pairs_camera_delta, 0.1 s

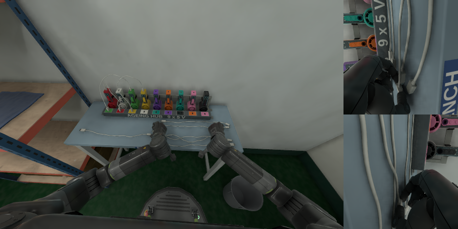R 281 110 665, 70 24 67, -34 -71 62, 0, tips 17 35 106, 19 57 107, 6 43 72, -10 40 64, -21 39 58. L -105 102 673, -63 14 76, -52 65 -55, 3, tips 18 -34 105, 20 -60 108, 6 -44 71, -10 -40 64, -21 -39 58. Base. Camera 579, 0 -65 -76

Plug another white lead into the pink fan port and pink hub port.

R: position x=+0 y=+1 z=+1 rotation rx=-0.2 ry=+0.0 rz=+0.0 grip=-1 thumb thumb_x=+2 thumb_y=+18 thumb_z=-10 index index_x=+3 index_y=-16 index_z=-10 middle middle_x=+0 middle_y=+0 middle_z=-3 ring ring_x=+0 ring_y=+0 ring_z=-3 little little_x=+1 little_y=+0 little_z=-2 | L: position x=+0 y=+3 z=+1 rotation rx=-0.4 ry=+0.0 rz=+0.0 grip=-3 thumb thumb_x=+2 thumb_y=-17 thumb_z=-9 index index_x=+2 index_y=+17 index_z=-10 middle middle_x=+0 middle_y=+0 middle_z=-3 ring ring_x=+0 ring_y=+0 ring_z=-3 little little_x=+1 little_y=-1 little_z=-3 | base forward=+0 left=+0 turn_left=+0.0
